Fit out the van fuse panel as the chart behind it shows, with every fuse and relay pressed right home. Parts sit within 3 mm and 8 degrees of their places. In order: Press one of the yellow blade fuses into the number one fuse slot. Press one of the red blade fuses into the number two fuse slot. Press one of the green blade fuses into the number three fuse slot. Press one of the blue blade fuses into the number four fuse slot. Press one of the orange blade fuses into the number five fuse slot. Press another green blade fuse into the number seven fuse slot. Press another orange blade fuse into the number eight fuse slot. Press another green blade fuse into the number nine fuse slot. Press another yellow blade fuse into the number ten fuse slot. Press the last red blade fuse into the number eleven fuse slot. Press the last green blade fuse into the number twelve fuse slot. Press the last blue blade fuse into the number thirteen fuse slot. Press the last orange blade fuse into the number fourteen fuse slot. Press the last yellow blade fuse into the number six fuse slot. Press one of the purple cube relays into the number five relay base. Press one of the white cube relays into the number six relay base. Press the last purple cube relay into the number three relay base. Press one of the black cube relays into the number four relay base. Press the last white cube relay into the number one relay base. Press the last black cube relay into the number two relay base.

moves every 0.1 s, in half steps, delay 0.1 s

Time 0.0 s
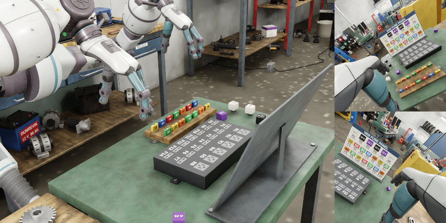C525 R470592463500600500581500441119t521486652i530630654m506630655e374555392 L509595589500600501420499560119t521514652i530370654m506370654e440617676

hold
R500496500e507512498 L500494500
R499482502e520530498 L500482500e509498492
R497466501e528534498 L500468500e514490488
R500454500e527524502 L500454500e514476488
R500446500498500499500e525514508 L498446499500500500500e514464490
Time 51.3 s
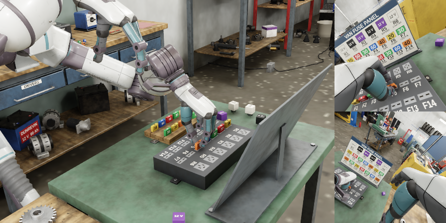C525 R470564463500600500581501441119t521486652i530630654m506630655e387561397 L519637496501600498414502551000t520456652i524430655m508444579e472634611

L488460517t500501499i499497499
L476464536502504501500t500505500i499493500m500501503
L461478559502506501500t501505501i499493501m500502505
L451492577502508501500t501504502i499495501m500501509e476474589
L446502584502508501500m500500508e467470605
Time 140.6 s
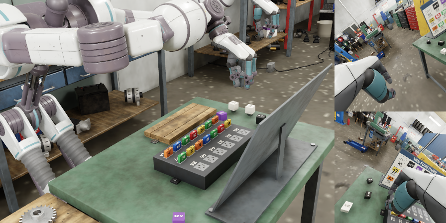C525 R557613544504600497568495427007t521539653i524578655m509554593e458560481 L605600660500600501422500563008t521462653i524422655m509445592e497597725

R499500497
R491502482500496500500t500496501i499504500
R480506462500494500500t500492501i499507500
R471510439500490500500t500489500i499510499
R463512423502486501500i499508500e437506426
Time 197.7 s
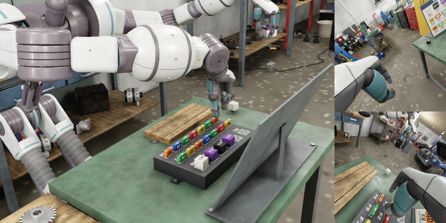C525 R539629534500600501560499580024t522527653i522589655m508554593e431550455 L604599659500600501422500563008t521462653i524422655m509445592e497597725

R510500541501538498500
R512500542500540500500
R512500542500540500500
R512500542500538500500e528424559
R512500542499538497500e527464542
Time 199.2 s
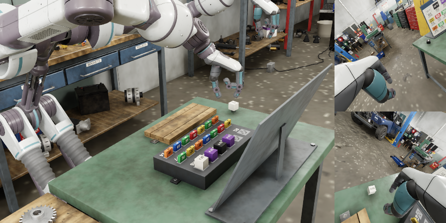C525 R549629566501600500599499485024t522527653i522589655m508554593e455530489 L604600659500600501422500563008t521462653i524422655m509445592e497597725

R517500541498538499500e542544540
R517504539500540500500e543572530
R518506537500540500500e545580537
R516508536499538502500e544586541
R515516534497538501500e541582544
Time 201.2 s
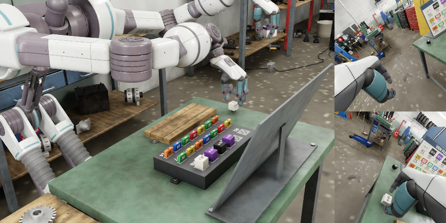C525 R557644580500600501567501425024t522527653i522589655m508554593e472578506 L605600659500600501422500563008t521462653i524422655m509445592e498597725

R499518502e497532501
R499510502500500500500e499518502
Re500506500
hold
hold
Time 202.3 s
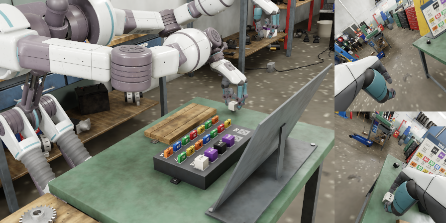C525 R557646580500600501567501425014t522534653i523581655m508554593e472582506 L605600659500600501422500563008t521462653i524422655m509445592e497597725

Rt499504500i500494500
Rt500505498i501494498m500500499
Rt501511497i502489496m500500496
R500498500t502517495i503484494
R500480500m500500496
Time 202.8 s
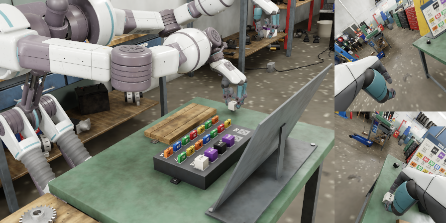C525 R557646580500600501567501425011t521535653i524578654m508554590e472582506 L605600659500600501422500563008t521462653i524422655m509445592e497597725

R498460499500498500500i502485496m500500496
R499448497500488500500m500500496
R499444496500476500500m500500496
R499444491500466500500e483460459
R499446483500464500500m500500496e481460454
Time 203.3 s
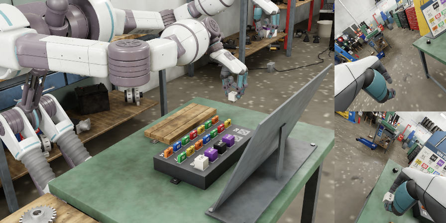C525 R557633579500600500577501436011t521535653i524578655m509554584e470575501 L605600660500600500422500563008t521462653i524422655m509445592e497597725

R501454471500462500500e475470446
R498468460502462501500m500500496e466484435
R499480449502462501500
R498492445500462500500m500501498
R497500442500462500500
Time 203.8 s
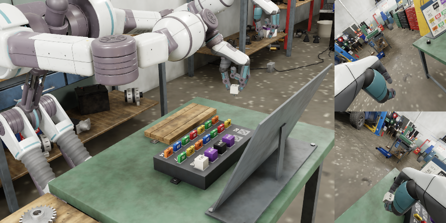C525 R556625568500600500594500467011t521535653i524578655m509555579e461571485 L604600659500600500422500563008t521462653i524422655m509445592e497597725

R497500442502462501500
R499500443502464501500e454504439
R499500443502464501500e455502444
R499498443502462501500e455506448
R499500443502462501500e458510453
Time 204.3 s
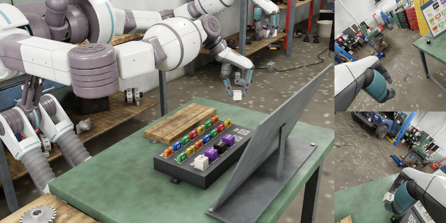C525 R556625554499600500600501500011t521535653i524578655m509555579e450572469 L604600660500600500422500563008t521462653i524422655m509445592e497597725

R497498442500462500500e459508458
R497500442500462500500e463510463
R499498443502464501500e463510465
R499500443502464501500
R498498445500462500500
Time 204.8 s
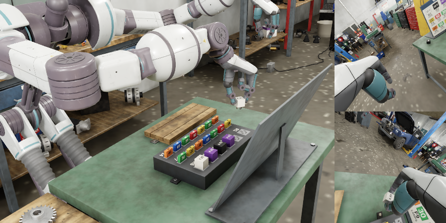C525 R556625539500600500594500534011t521535653i524578655m509555579e440575460 L604600659500600500422500563008t521462653i524422655m509445592e497597725

R497500442500462500500
R498498445502462501500
R499498443500462500500
R498502445500462500500e493518496
R498504447500464500500e498516499
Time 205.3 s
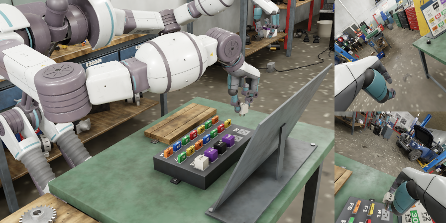C525 R555625524500600500577500564011t521535653i524578655m509555579e436580456 L604599659500600500422500563008t521462653i524422655m509445592e497597725

R499512456500468500500e501518503
R498522466499472502500e503518505
R500526481499482502500
R502524494
R499520502
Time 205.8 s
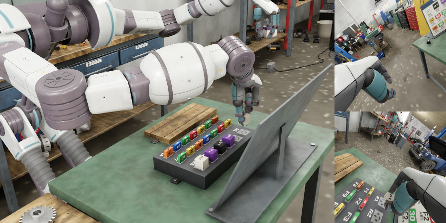C525 R555630516500600500562500578011t521535653i524578655m509555579e436585457 L605600659500600501422500563008t521462653i524422655m509445592e497597725

R499512502
R500506500
R500504500t503516496
hold
hold
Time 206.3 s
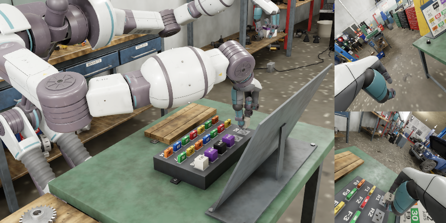C525 R555632516500600500563500578011t522535653i524578655m509555579e436586457 L605600659500600501422500563008t521462653i524422655m509445592e497597725

R498508499503504499500
R496516499503508497500
R498518499
R502510501
R504508501
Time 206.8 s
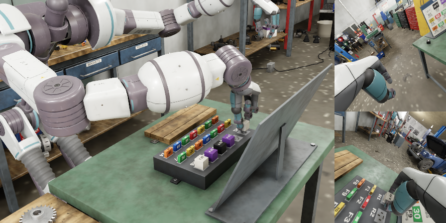C525 R555635517501600501565498576011t522535653i524578655m509555579e434588456 L604599659500600501422500563008t521462653i524422655m509445592e497597725

R504508501
R502510501
R498512499
R498512499
hold
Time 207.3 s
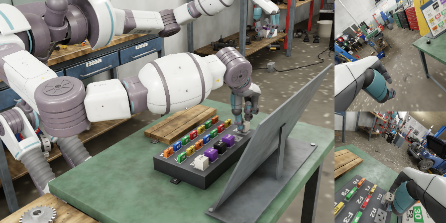C525 R555635517502600501565498576011t522535653i523578655m509555579e434589457 L604599659500600501422500563008t521462653i524422655m509445592e497597725

hold
R500518500t504527491i505474490m500500501
R500528500t506542482i508460481
R500534500t506545480i508457478
R500538500t505544480i507457477
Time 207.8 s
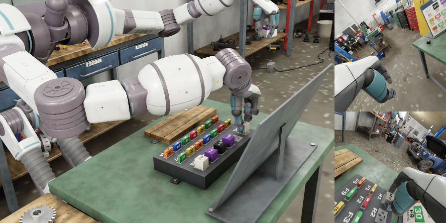C525 R555637517502600501565498576009t521537652i524578654m509555579e434590457 L604599660500600500422500563008t521462653i524422655m509445592e498597725

R503546499m500501499
R503552499e499516502
R500544500i508457478
R500542500
R501528498
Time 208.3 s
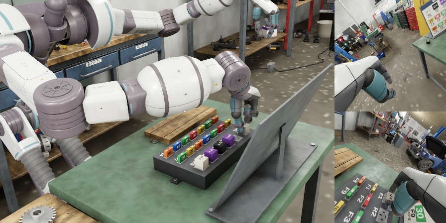C525 R555638517502600502566497575010t520537652i524577654m509556579e434590457 L604599660501600500422500563008t521462653i524422655m509445592e498597725

R503512499
R502504501
R500498500
hold
R500498500500500500500
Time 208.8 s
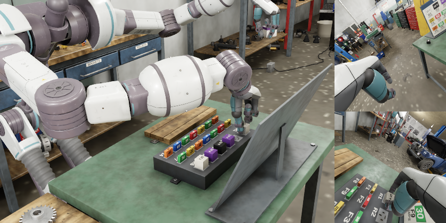C525 R555637517501600502566498575010t521536652i524577654m509556579e434589457 L604599660500600501422500563008t521462653i524422655m509445592e498597725

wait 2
R500500500t503524493i504477492
Rt500501500i500499500
Rt500499500i500501500
R500498500
R500482500t500500499i500500499
R504464501500502500500
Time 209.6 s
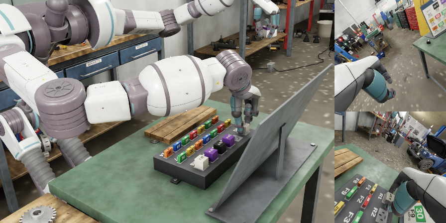C525 R555636517501600502565498576014t520534653i524580655m509556579e434589457 L605600659500600501422500563008t521462653i524422655m509445592e498597725

R521458513500512500500t500496500i499504500m500500501e515466507
R540466525500524500500t500492500i498509500m500499506
R561480538500532500500t501493501m500500507
R572496544499536502500i499505500m500500507
R576502545498538499500t501499501m500500507
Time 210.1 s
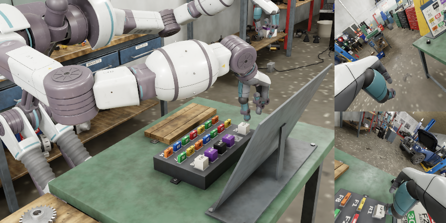C525 R566629524500600502580499560025t521527653i522588654m509556585e443582463 L604599660500600501422500563008t521462653i524422655m509445592e497597725

R576502545498538499500m500500503e553472552
R575502547499538497500t500501500m500500503e557474560
R575500547499538497500m500500502e559478567
R574504546498536499500e554480569
R568508542498534499500m500500502e551484571
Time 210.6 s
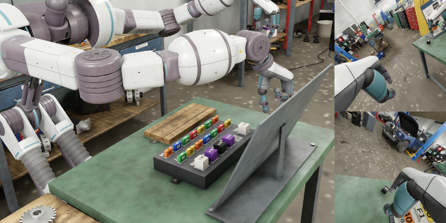C525 R586629535500600501595500530025t521527653i522588654m509555591e458575480 L604600659500600501422500563008t521462653i524422655m509445592e497597725

R553518531499530497500e539494556
R535526522499524497500m500499502
R518530510499518497500
R509526505499512497500
R504522501500508500500
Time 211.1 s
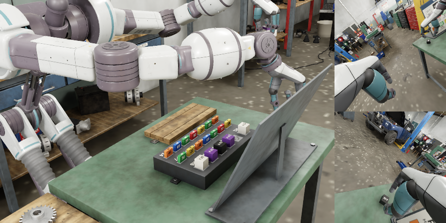C525 R595635540500600500599500511024t521527653i522588654m509554593e464576490 L604599659500600501422500563008t521462653i524422655m509445592e498597725

R502518501500506500500
hold
R500502500
hold
hold
R509514497500502500500
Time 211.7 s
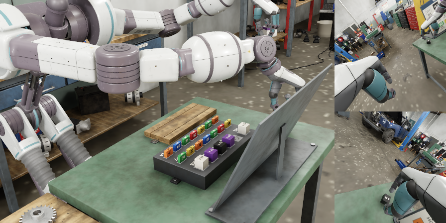C525 R595637541500600500600500508024t521527653i522588654m509554593e464577490 L604599659500600501422500563008t521462653i524422655m509445592e497597725

R516530495
R514536496
R504532499
R500524500e501506503
R498518499
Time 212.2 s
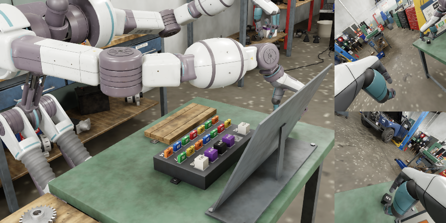C525 R597644540500600500600500507024t521527653i522588654m509554593e466581493 L605600659500600501422500563008t521462653i524422655m509445592e498597725

hold
hold
R502500501
hold
Rt500501500
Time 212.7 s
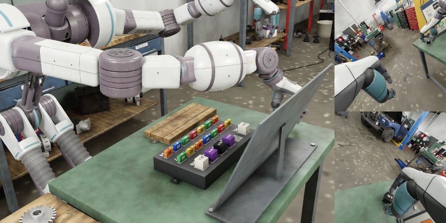C525 R597646540500600500600500507024t521527653i522588654m509554593e466581493 L605600659500600501422500563008t521462653i524422655m509445592e497597725

Rt500505500i500497500
R499502502500498500500
Rt500504500i500497500
R500500500t500504500i500497500
Ri501497500
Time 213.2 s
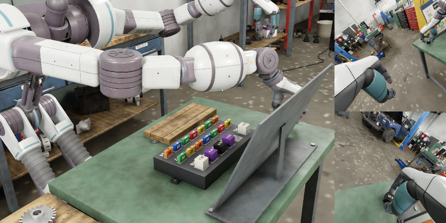C525 R597646540500600500600500508017t522532653i523585654m509554593e466581493 L605600659500600501422500563008t521462653i524422655m509445592e497597725

Rt500504500i501496500
Rt500503500
Rt500504500i500497500
Rt499499500i499501500
R500496500t500505499i500495499m500500499
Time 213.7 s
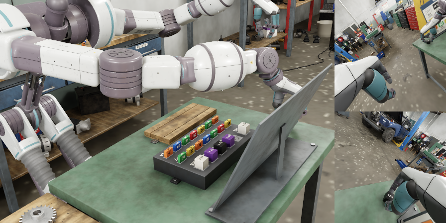C525 R597646540500600500600500508012t522536653i523582655m509554593e466581493 L604600659500600501422500563008t521462653i524422655m509445592e497597725

R500482500t501511497i502489497m500499496
R500464500500502500500t501516496i502485496
R498442499500508500500m500500496
R494428498500516500500i502486496m500500496e498452493
R479422487500522500500t502515496m500500496e487442475
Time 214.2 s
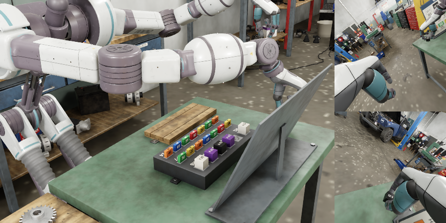C525 R597635540500600500600500502009t521538653i523580654m509554588e465575492 L605600659500600500422500563008t521462653i524422655m509445592e497597725

R460426475500528500500m500500496
R438454457499530502500m500500496
R422480448501530503500
R414500441501532503500m500500496e444478426
R412502441499532502500e441478429
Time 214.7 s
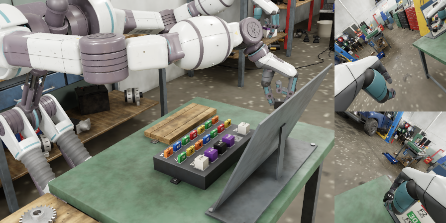C525 R580625529500600501597500475009t521538653i523581654m509554582e455565476 L604600659500600500422500563008t521462653i524422655m509445592e497598725

R413500443499530502500e443480436
R410504445501530503500m500502498
R413502443501532503500
R413502443499532504500e448492452
R422502448499528504500e454490460
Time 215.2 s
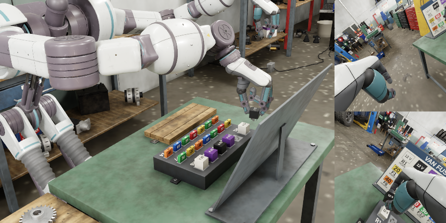C525 R558625514501600501586500449010t521538653i523581654m509556578e440562460 L604600659500600500422500563008t521462653i524422655m509445592e497597725

R434506456499524504500e458494466
R453516470499518502500e473498479
R472526483499512502500
R490528493
R497528497501502503500
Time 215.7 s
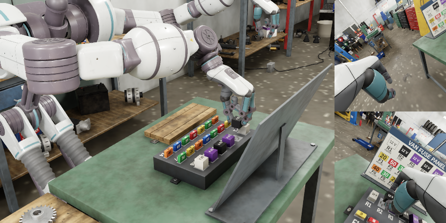C525 R547629507500600500578500437010t521538653i523581654m509556578e433563454 L604599659500600500422500563008t521462653i524422655m509445592e497597725

R500518500
R500512500499500502500
R500506500
hold
hold
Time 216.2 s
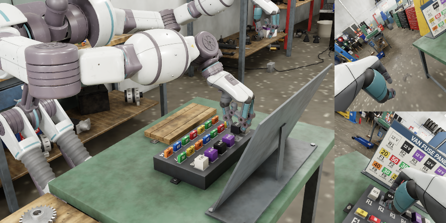C525 R547632507499600500578501437010t521538653i523581654m509556578e433565454 L604600659500600501422500563008t521462653i524422655m509445592e497597725

R498508506499504496500
R495512509499508491500
R496512507
R498506499
R501506498
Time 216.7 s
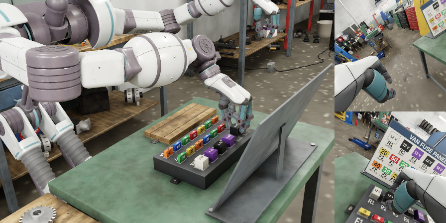C525 R546634508503600500576497434010t521538653i523581654m509556578e433567454 L604600659500600501422500563008t521462653i524422655m509445592e497597725

R501508496t503515496
R501508496
R501508496
R500510500
R499512502
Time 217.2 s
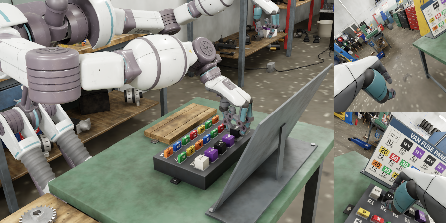C525 R546635507503600500576497435010t522538653i523581654m509556578e433568454 L604599660500600500422500563008t521462653i524422655m509445592e497597725

hold
R500510500
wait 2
R500518500t504526491i504475492m500500501e502504501
R500526500t506540482i507461483m500500502e502506501
R500532500t507543480i508458480m500500501e505512504
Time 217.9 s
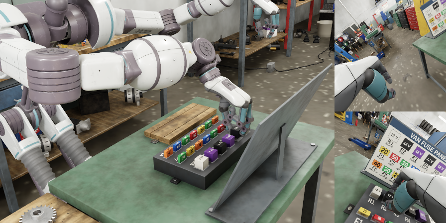C525 R546636508504600500576497435009t522539653i523580654m509556579e433568454 L604599660500600501422500563008t521462653i524422655m509445592e497597725

R500538500i508457480e500516500
R501544498t506542480m500500499
R501550498
R502544501
R503542499
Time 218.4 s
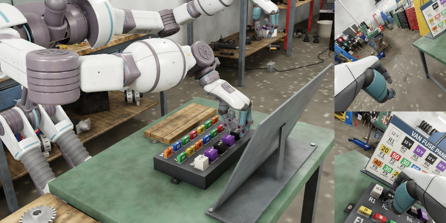C525 R546638508505600499575496434008t521540652i523581654m509556579e433569454 L604599660501600500422500563008t521462653i524422655m509445592e497597725

R503528499
R503512499
R503504499
R500498500
R500498500
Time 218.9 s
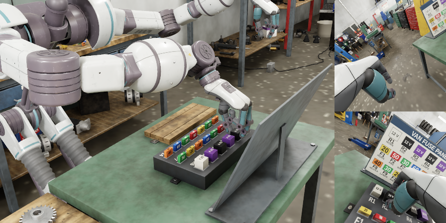C525 R546638507504600500575497434008t521539652i523580654m509556579e433569454 L604600659500600501422500563008t521462653i524422655m509445592e497597725

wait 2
Rt503523492i504477492
R502500501t500499500i500499500
Ri500501500
R500498500e500492500
R500482500t500501500e500482500
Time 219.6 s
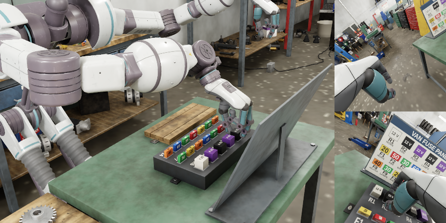C525 R546637507503600500576497434012t521537653i523582654m509556579e433568454 L604600659500600501422500563008t521462653i524422655m509445592e497597725

R496464499t500500499i500501500e498478499
R479450493t500496500i499504500m500500501e481472488
R456450486t500489500i498509500m500499506
R432458477t500487501i498512500m500498509
R415466471501498503500t500487501i499512500m500498509e428476456
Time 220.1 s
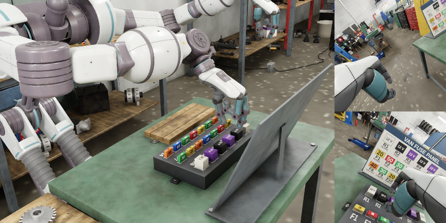C525 R536626504504600500576497435027t521526653i522593654m509554586e426562449 L605600660500600500422500563008t521462653i524422655m509445592e497597725

R405470468m500500507
R403470468i500502500m500501505
R403470468i500499500
R405470468501498504500e409482463
R403472468e409480469
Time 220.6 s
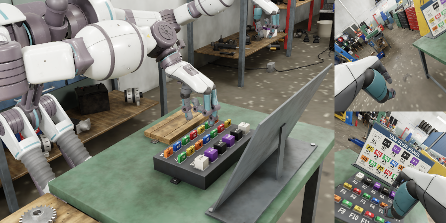C525 R513618496503600500576498436036t521520653i521597654m509555592e403558438 L604600659500600500422500563008t521462653i524422655m509445592e497597725

R403470468e405484470
R403470469e399486475
R403470468e397484480
R403470468501498504500
R405470468
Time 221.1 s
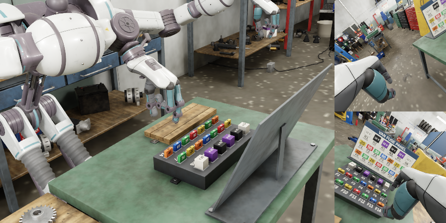C525 R488610488502600500577499436036t521520653i521597654m509555592e376554431 L604600659500600500422500563008t521462653i524422655m509445592e497597725

R405470468
R405470468
R413474471e392500502
R426478475e408498507
R443482482499498504500
